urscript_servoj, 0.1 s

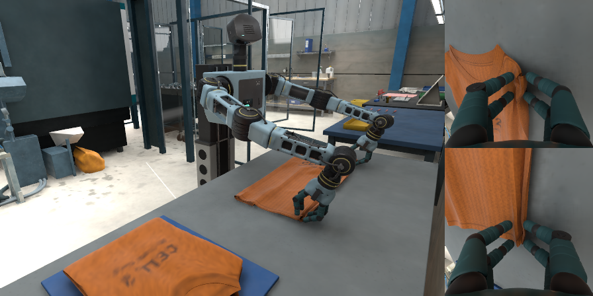R joints 71 26 -80 38 83 -102 12, 522 -295 25, -42 0 -91, 91 0 -42, 16, tips 18 -17 130, 19 14 130, -19 15 130, -19 -16 130. L joints 71 27 -80 38 -97 102 11, 520 306 24, -42 0 -91, 91 0 -42, 17, tips 19 18 131, 19 -15 130, -19 -16 130, -19 16 130. Torso joints 690. Base. Camera 794 -1022 486, -61 73 -31, 77 64 -2
servoj([1.2389, 0.4480, -1.3949, 0.6616, 1.4509, -1.7761, 0.2090]) # right
rq_move(219) # right
set_thumb([0.018, -0.017, 0.130]) # right
set_index([0.019, 0.014, 0.130]) # right
set_middle([-0.019, 0.015, 0.130]) # right
set_ring([-0.019, -0.016, 0.130]) # right
servoj([1.2394, 0.4650, -1.4003, 0.6547, -1.6858, 1.7719, 0.1881]) # left
rq_move(217) # left
set_thumb([0.019, 0.018, 0.131]) # left
set_index([0.019, -0.015, 0.130]) # left
set_middle([-0.019, -0.016, 0.130]) # left
set_ring([-0.019, 0.016, 0.130]) # left
set_torso([0.690])
set_base([0.000, 0.000, 0.0000])

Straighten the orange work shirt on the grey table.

servoj([1.2446, 0.4591, -1.3898, 0.6824, 1.4460, -1.7616, 0.2174]) # right
rq_move(175) # right
set_thumb([0.018, -0.026, 0.131]) # right
set_index([0.019, 0.026, 0.131]) # right
set_middle([-0.019, 0.027, 0.131]) # right
set_ring([-0.019, -0.028, 0.131]) # right
servoj([1.2457, 0.4764, -1.3969, 0.6759, -1.6898, 1.7571, 0.1970]) # left
rq_move(172) # left
set_thumb([0.019, 0.027, 0.131]) # left
set_index([0.019, -0.027, 0.131]) # left
set_middle([-0.019, -0.028, 0.131]) # left
set_ring([-0.019, 0.028, 0.131]) # left
